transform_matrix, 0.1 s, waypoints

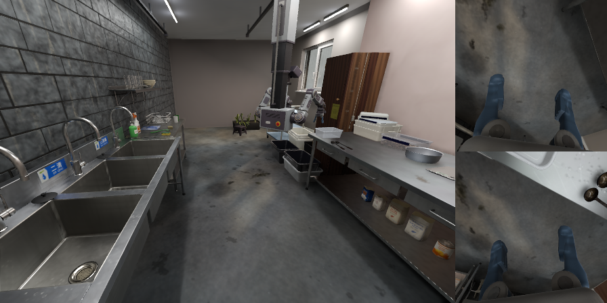R 421 -274 1006, 0 0 -100, 0 -100 0, 72. L 364 58 1009, 0 0 -100, 0 -100 0, 72. Base. Camera -1665 -908 1408, 67 65 -36, 69 -72 -1
right matrix: 1.000 0.000 -0.001 0.421 0.000 -1.000 -0.001 -0.274 -0.001 0.001 -1.000 1.006; gripper: 0.072
left matrix: 1.000 0.000 0.000 0.364 0.000 -1.000 0.000 0.058 0.000 0.000 -1.000 1.009; gripper: 0.072
base: 0.000 0.000 0.000

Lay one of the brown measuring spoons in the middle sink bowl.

right matrix: 1.000 0.000 0.000 0.420 0.000 -1.000 0.000 -0.274 0.000 0.000 -1.000 1.006
